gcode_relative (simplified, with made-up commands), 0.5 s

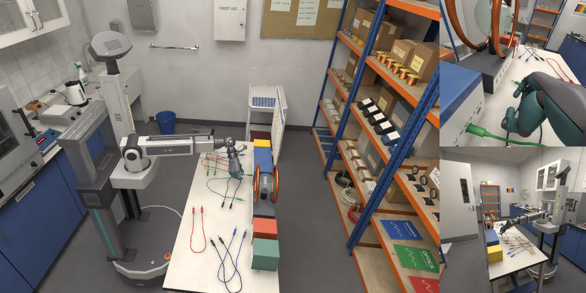R 699 -10 64, 45 -6 -89, -13 -99 0, 9, tips 17 28 104, 18 67 105, 6 36 86, -9 31 78, -18 32 70. Base. Camera 617 -1180 1152, -4 81 -59, 100 6 1

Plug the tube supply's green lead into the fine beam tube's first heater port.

G91 G1 X-41.4 Y-107.0 Z-18.0 A0.2 B2.1 C-4.6 S8.7
